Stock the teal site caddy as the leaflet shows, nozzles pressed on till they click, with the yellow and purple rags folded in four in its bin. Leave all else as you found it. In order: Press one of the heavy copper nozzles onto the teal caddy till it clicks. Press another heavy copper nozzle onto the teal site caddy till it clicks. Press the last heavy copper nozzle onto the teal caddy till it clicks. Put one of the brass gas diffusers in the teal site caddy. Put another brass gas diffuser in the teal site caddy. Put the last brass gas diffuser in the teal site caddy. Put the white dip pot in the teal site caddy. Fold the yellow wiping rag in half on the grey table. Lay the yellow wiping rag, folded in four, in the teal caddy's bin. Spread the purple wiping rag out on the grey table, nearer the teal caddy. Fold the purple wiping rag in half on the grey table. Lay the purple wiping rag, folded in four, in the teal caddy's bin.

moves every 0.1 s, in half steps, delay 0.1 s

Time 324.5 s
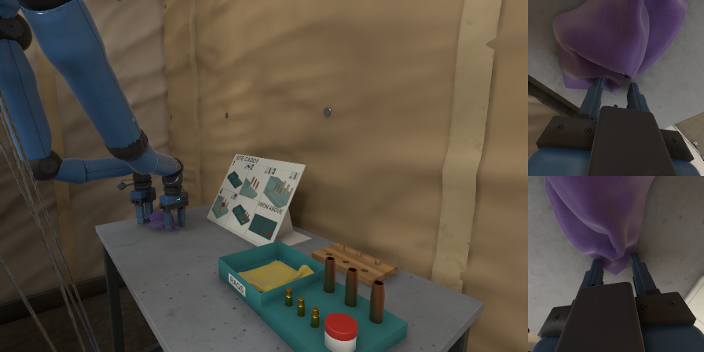C510 R419602518500600500562500579046e414515443 L384600534500600500474500403041e338533470

R500500500500500500497
L500498500500500500497
R500500500500500500497
R499500498500500500497 L500500500500500500497
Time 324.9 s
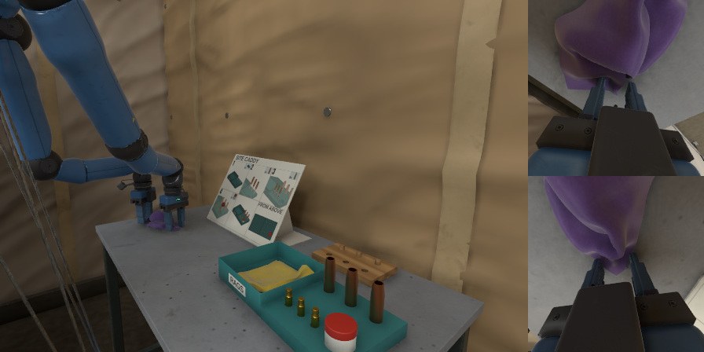C510 R419602518500600500562500579043e414515443 L384600534500600500474500403035e338533470

hold
R500500500500500500497 L500500500500500500497
hold
R500500500500500500497 L499500498500500500497
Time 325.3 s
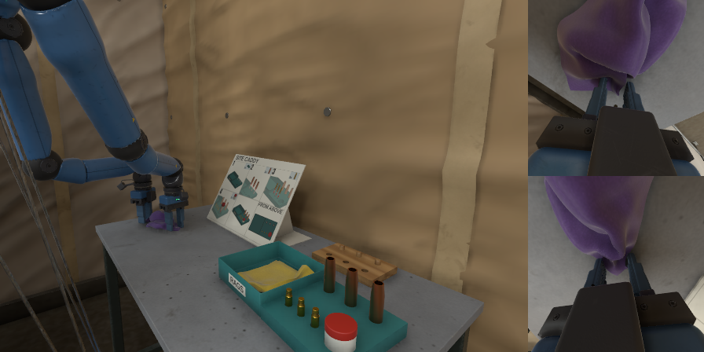C510 R419602518500600500562500579037e414515443 L384600534500600500474500403029e338533470

hold
R500500500500500500497 L500498500500500500497
hold
R500500500500500500497 L502500499500500500497
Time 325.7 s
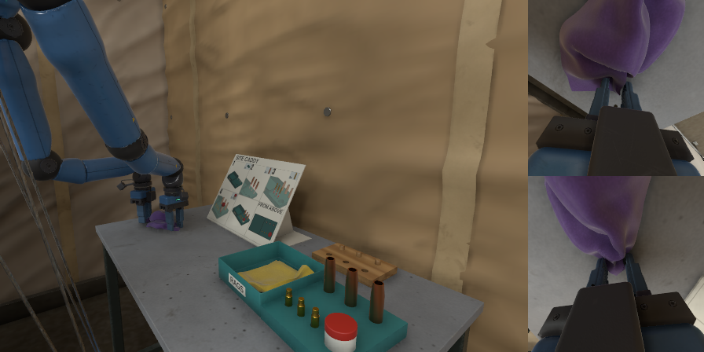C510 R419602518500600500562500579031e414515443 L384600534500600500474500403023e338533470

hold
R500500500500500500497 L500500500500500500497
hold
R500500500500500500497 L500498500500500500497
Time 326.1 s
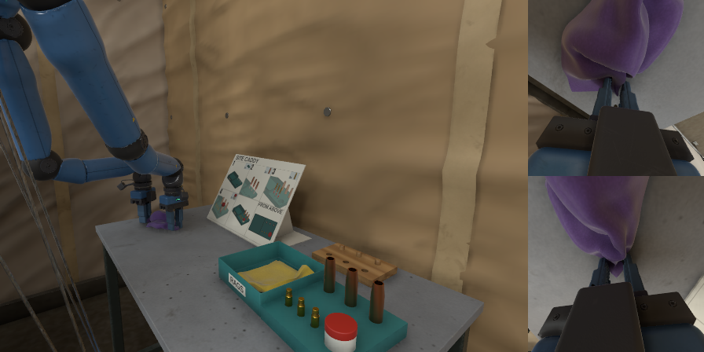C510 R419602518500600500562500579026e414515443 L384600534500600500474500403017e338533470

hold
R499500498500500500497 L500500500500500500497
hold
R500500500500500500497 L500500500500500500497
